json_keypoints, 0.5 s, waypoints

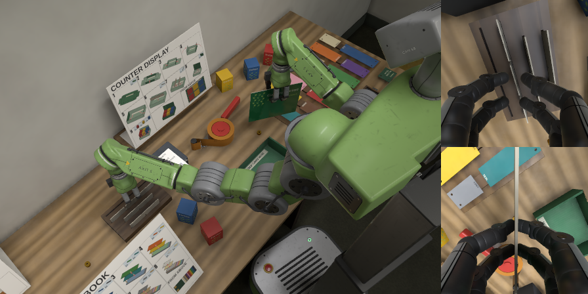R 500 -80 215, 0 0 -100, -96 29 0, 0, tips 18 -4 146, 18 7 146, -18 6 146, -18 -5 146. L 499 532 101, 0 -1 -100, -100 4 0, 14, tips 18 15 146, 18 -15 147, -18 -15 147, -18 15 146. Base. Camera -158 577 1272, 46 -29 -84, -55 -84 -1
{"right": {"points": [499.6, -79.9, 335.2, 509.4, -82.7, 215.2, 490.3, -77.0, 215.2], "thumb": [18.4, -4.3, 146.1], "index": [18.4, 7.3, 145.6], "middle": [-18.4, 6.4, 145.9], "ring": [-18.4, -5.2, 145.7]}, "left": {"points": [499.3, 532.6, 220.9, 481.9, 532.3, 101.0, 515.7, 531.1, 100.8], "thumb": [18.5, 14.8, 146.3], "index": [18.4, -14.9, 146.7], "middle": [-18.4, -14.7, 146.5], "ring": [-18.4, 14.7, 146.3]}, "base": [0.0, 0.0, 0.000]}

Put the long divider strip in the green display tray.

{"right": {"points": [500.1, -79.8, 335.2, 509.9, -82.7, 215.2, 490.7, -77.0, 215.2], "thumb": [18.4, 17.6, 132.9], "index": [18.4, -23.6, 125.7], "middle": [-18.4, -24.3, 126.5], "ring": [-18.4, 22.0, 129.5]}, "left": {"points": [499.0, 539.6, 200.2, 482.7, 535.3, 80.2, 515.2, 543.9, 80.1], "thumb": [18.5, 15.1, 146.0], "index": [18.4, -14.7, 146.1], "middle": [-18.4, -14.6, 146.2], "ring": [-18.4, 15.0, 146.4]}, "base": [0.0, -0.1, 0.000]}
